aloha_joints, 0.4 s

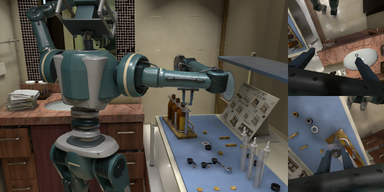R joints 79 75 -76 115 -91 95 -155, 392 -347 1067, 0 0 -100, -26 97 0, 27. L joints -16 142 54 89 143 -109 42, 347 231 1414, 0 0 -100, 0 100 0, 110. Torso joints 490. Base. Camera -816 -667 1462, 87 41 -28, 43 -90 0
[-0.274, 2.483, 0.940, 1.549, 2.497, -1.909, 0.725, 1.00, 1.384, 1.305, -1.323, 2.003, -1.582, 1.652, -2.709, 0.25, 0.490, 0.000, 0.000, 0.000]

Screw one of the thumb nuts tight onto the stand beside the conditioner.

[-0.274, 2.483, 0.940, 1.549, 2.497, -1.909, 0.726, 1.00, 1.379, 1.310, -1.323, 2.009, -1.587, 1.642, -2.710, 0.16, 0.490, 0.000, 0.000, 0.000]
